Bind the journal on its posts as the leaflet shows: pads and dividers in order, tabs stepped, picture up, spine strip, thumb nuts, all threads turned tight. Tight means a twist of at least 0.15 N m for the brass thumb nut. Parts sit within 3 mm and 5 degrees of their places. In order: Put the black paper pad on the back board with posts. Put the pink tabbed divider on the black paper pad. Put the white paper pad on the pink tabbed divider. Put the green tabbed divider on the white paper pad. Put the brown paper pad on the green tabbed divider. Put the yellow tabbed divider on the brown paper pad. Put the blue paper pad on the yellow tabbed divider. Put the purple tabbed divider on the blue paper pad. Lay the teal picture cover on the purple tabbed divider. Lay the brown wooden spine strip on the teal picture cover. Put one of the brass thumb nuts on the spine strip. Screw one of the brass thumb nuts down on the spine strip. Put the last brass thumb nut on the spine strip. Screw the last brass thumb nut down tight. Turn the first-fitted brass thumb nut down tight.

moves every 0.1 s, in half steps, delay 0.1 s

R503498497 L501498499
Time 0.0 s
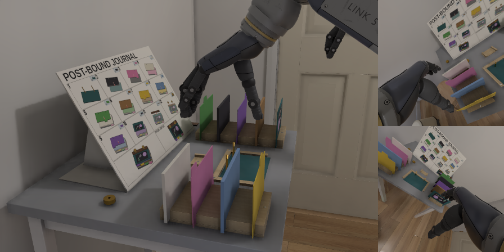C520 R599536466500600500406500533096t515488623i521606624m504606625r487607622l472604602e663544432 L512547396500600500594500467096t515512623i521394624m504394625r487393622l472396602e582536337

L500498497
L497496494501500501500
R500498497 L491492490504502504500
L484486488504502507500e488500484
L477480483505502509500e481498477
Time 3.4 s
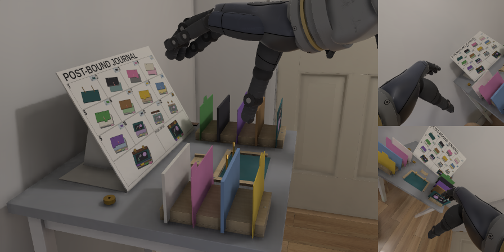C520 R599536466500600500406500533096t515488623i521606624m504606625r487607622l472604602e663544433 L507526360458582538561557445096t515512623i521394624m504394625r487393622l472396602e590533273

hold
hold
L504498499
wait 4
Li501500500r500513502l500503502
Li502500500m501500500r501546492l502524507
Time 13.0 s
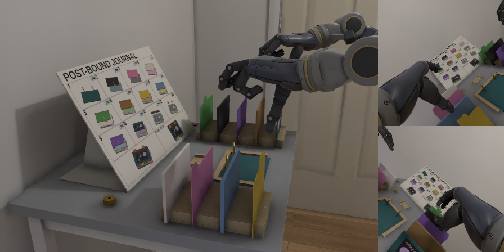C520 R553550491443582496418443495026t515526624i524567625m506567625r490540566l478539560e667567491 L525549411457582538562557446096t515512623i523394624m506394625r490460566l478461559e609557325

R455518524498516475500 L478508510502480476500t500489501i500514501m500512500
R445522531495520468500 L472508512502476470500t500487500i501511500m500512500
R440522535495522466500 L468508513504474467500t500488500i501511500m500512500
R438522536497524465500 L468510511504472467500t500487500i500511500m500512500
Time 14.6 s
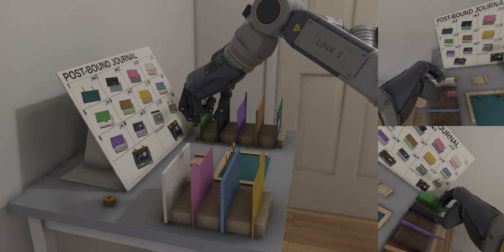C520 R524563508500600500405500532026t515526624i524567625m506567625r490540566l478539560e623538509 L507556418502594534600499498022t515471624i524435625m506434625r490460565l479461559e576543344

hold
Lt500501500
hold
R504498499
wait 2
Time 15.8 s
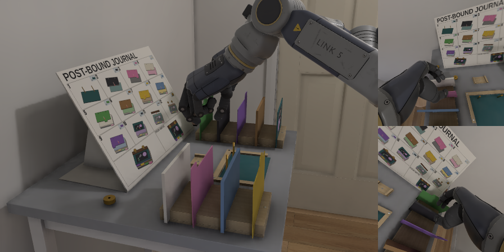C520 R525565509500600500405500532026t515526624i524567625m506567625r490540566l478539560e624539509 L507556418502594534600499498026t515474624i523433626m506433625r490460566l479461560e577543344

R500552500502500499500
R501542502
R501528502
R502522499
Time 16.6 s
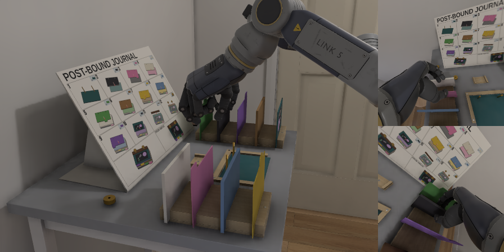C520 R524579509500600501405500532019t515529624i524563625m506564626r490540566l478539560e626543506 L507556418502594534600499498026t515474624i523433626m506433625r490460566l479461560e577543344

Rt500504500i500495500m500495500
Rt500504500i500495500m500494500
Rt500504500i500495500m500494500
Rt500504500i500494500m500494500
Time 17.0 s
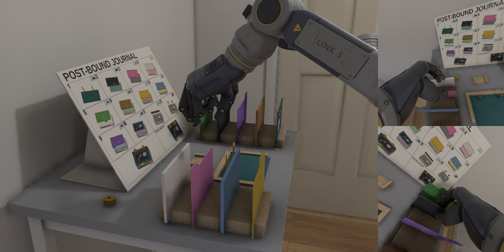C520 R524579509500600501405500532008t515534624i524557626m506557626r490540566l478539560e626544506 L507556418502594534600499498026t515474624i523433626m506433625r490460566l479461560e577543344

Rt500504500i500494500m500497500
Rt500505498i499498499m500498498l501500499
Rt501510496i498496497m500495496r500500497l501500497
Rt501515494i498494496m500493495
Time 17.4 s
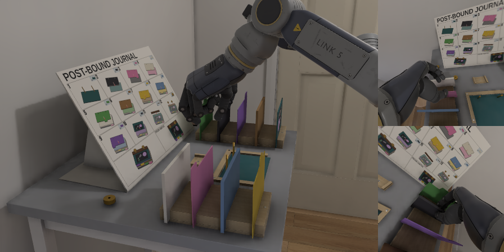C520 R524579509500600501405500532003t515536625i525554626m506554626r490540566l479539560e626543506 L507556418502594534600499498026t515474624i523433626m506433625r490460566l479461560e577543344

Rt501514495m499493497r500500497l501500497
Rr500500497l501500497
Rm499493497
Rr500500497l500500498
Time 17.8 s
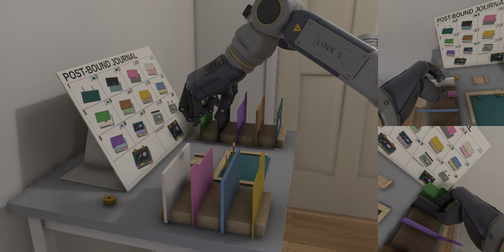C520 R524579509500600501405500532001t515537624i524554625m506554625r490540562l479539556e626544506 L507556418502594534600499498026t515474624i523433626m506433625r490460566l479461560e577543344

hold
Rr500501497l500500498
hold
hold
R502486499r500501499l500501499
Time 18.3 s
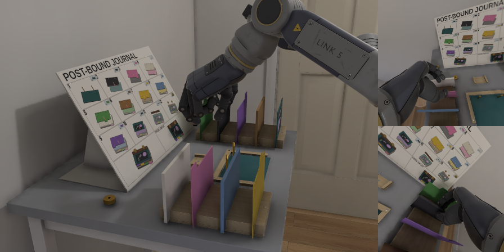C520 R524579509500600501405500532001t515537624i524554625m506554625r490540558l479539553e626544506 L507556418502594534600499498026t515474624i523433626m506433625r490460566l479461560e577543344

R502468499
R502444499e488474515
R504422499r499501499l500501499
R502402499
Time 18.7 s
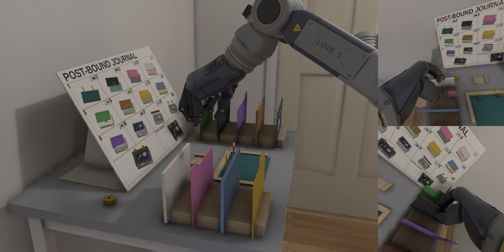C520 R524573509500600501405500532001t515537624i524554625m506554625r490541557l478540552e625541508 L507556418502594534600499498026t515474624i523433626m506433625r490460566l479461560e577543344

R501388497
R501392497503494497500r500502499 L502498499
R501414496511484494500
R503442490519476494500
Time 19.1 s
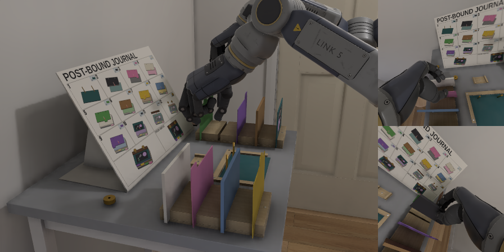C520 R524550509501600502405500531001t515537624i524554625m506554625r490542556l478541551e620531511 L507556418502594534600499498026t515474624i523433626m506433625r490460566l479461560e577543344

R506464485527468491500e490466508
R506478481530462490500
R509484478530460490500
R511488471530460490500
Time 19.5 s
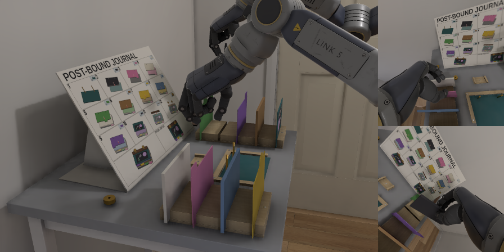C520 R524541507505598521400503508001t515537624i524554625m506554625r490543556l478541551e616523512 L507556418502594534600499498026t515474624i523433626m506433625r490460566l479461560e577543344

R513490468532460489500
R516492465532460489500
R516494461530460490500
R518494458530460490500
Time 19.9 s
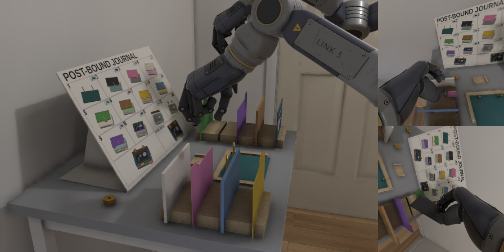C520 R527539501502589545403513479001t515537624i524554625m506554625r490543556l478541551e615521512 L507556418502594534600499498026t515474624i523433626m506433625r490460566l479461560e577543344

R521498455530462488500e494484500
R523500454530462488500
R524502452530460490500
R524506452530460490500
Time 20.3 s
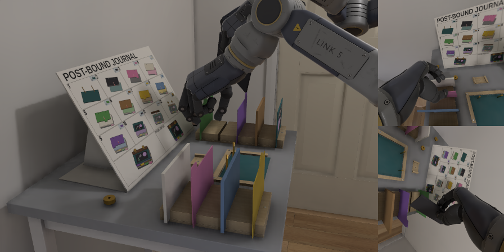C520 R530538492492576564415529456001t515537624i524554625m506554625r490543556l478541551e614518513 L507556418502594534600499498026t515474624i523433626m506433625r490460566l479461560e577543344

R524508452532462489500
R525510449532462489500
R525514449530460490500
R525516449530460490500
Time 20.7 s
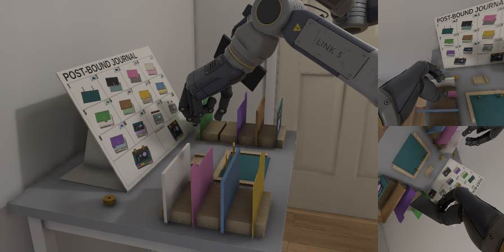C520 R534539482476560577434548442001t515537624i524554625m506554625r490543556l478541551e613517511 L507556418502594534600499498026t515474624i523433626m506433625r490460566l479461560e577543344

R526520451530462488500
R526522451530462488500e489490491
R526524453530460490500e488488489
R525528456530460490500e488488489
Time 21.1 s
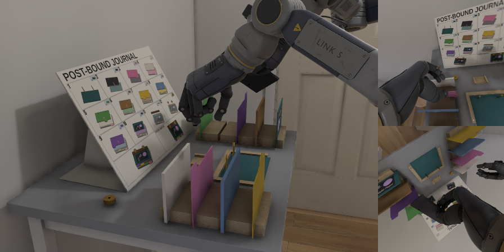C520 R539543471457544578458567439001t515537624i524554625m506554625r490543556l478541551e610515509 L507556418502594534600499498026t515474624i523433626m506433625r490460566l479461560e577543344

R525532456530462490500e487494486
R524534458530462490500
R523538461530460490500
R522542465532460489500
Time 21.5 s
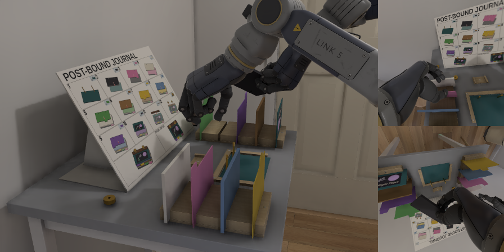C520 R543550461436530571481583448001t515537624i524554625m506554625r490543556l478541551e608514506 L507556418502594534600499498026t515474624i523433626m506433625r490460566l479461560e577543344

R521546468532462489500
R519548470530462488500
R519552475530460488500
R516556480530460490500
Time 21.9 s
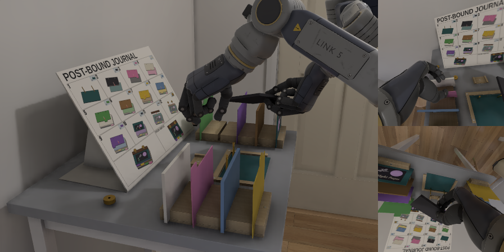C520 R546560453419521555502595467001t515537624i524554625m506554625r490543556l478541551e605514503 L507556418502594534600499498026t515474624i523433626m506433625r490460566l479461560e576543344

R516560484530460490500
R513560487525468492500e493504485
R507562489515482495500e492510484
R504556494505492496500e499524485
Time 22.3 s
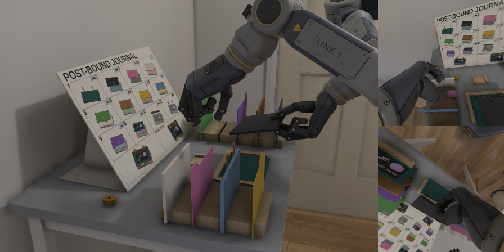C520 R549575447407517533515599493001t515537624i524554625m506554625r490543556l478541551e603515499 L507556418502594534600499498026t515474624i523433626m506433625r490460566l479461560e577543344

R505544496t502513496l500501500e503526490
R504528501e502514493
hold
hold
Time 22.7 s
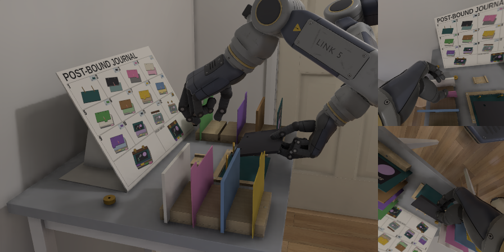C520 R549583447407518531517598495001t516537624i524554625m506554625r490543556l478542551e603519497 L507556418502594534600499498026t515474624i523433626m506433625r490460566l479461560e577543344

hold
hold
hold
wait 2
R494502506504498505500
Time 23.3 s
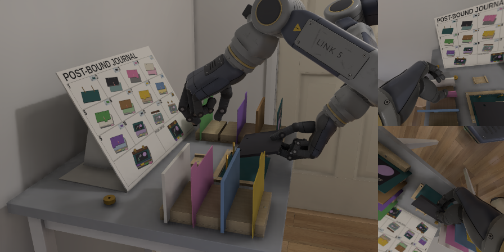C520 R549583447407518531517598494001t516537624i524554625m506554625r490543556l478542551e604519498 L507556418502594534600499498026t515474624i523433626m506433625r490460566l479461560e577543344

R487504511504496507500
R485508511505496509500
R483508512505496509500
R482508510504496507500
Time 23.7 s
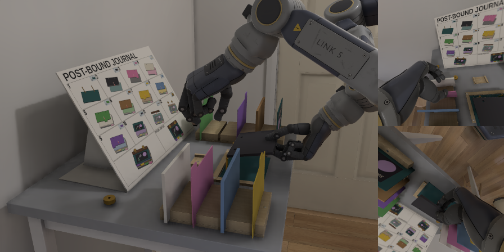C520 R546585449405512529512599498001t516537624i524554625m506554625r490543556l478542551e604519498 L507556418502594534600499498026t515474624i523433626m506433625r490460566l479461560e577543344

R482504508
R487504504
R491502505
R497502503
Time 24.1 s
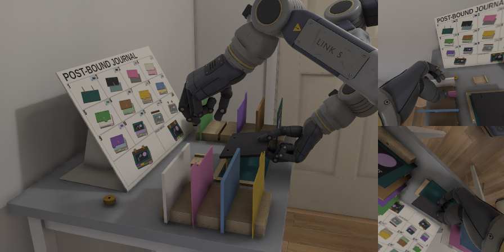C520 R542586450405509528510600500001t516537624i524554625m506554625r490543556l478542551e604519497 L507556418502594534600499498026t515474624i523433626m506433625r490460566l479461560e577543344

R501504502
R503508501
R502510499
R502510499
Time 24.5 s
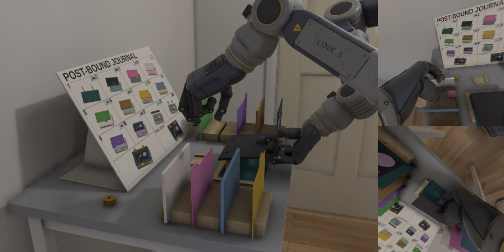C520 R541588451405509528510600500001t516537624i524554625m506554625r490543556l478542551e604520497 L507556418502594534600499498026t515474624i523433626m506433625r490460566l479461560e577543344

R504508499
R503508501
R503506503
R503506501
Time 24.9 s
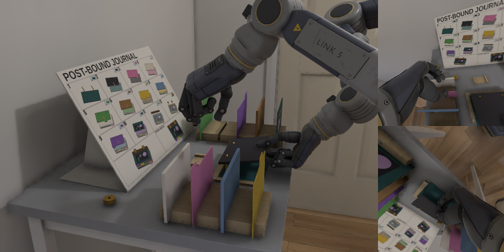C520 R541590450405509528510600500001t516537624i524554625m506554625r490543556l478542551e604521497 L507556418502594534600499498026t515474624i523433626m506433625r490460566l479461560e577543344

R502504499
R502502499
R502500499
hold
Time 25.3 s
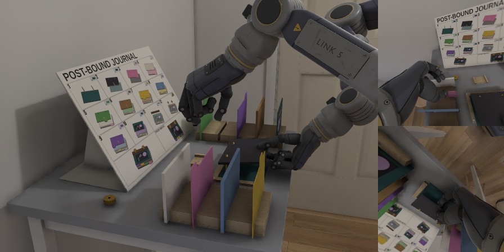C520 R542591450405509528510600500001t516537624i524554625m506554625r490543556l478542551e604522496 L507556418502594534600499498026t515474624i523433626m506433625r490460566l479461560e577543344

hold
R502498499497500492500t501507498i499497499m500497499 L500504494492508503500
R502498499493502485500t500499500i500499500m500499500 L497512486482516504500
R502498499491504480500t500499500i500502500m500501500 L494518477472522505500
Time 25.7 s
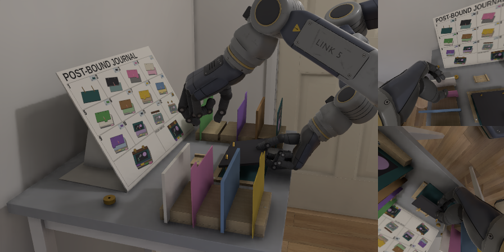C520 R541591450405514528514599498002t516537624i524554625m506554625r490543556l478542551e604522497 L506557417502595530600500494026t515474624i523433626m506433625r490460566l479461560e576543344

R502498499492504475500t500498500i500503500m500503500 L493522473468528506500
R502498499491504473500t500497500i500504500m500504500 L494520475470526506500
R502498499489504474500t500496500i500505500m500506500r500499502l500499501 L495516480477520506500
R502502499489502474500t500498500m500505499r500496504l501498504 L499512485482516504500
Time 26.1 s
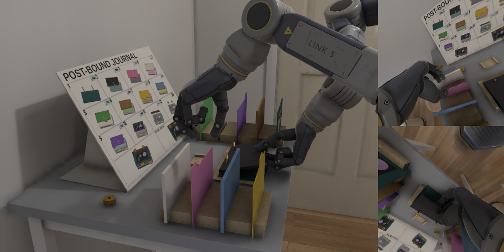C520 R542592450410533530532594491010t516534624i524558625m506558626r490543556l478542551e604519498 L504562411502600508597500475026t515474624i523433626m506433625r490460566l479461560e575540342

R502506499491502473500r500499505l501499503 L501508489486512503500
R500508500491502473500m500501500r500499503l501499505
R504512499492500475500r500501504l500500503
R512510498494500481500i499500500l500500503e497498497
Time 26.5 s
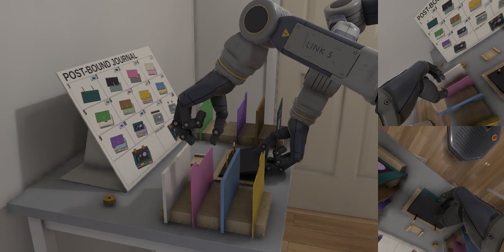C520 R542595450421554527552584483015t516532624i524562625m506562625r490541562l478540557e604518498 L504564408501600500595499468026t515474624i523433626m506433625r490460566l479461560e574539341

R521506495496500487500m500499500r500500503l500500502
R527500493497500492500t499500500r500500502
R529494492
R527488493r500499501l501499501
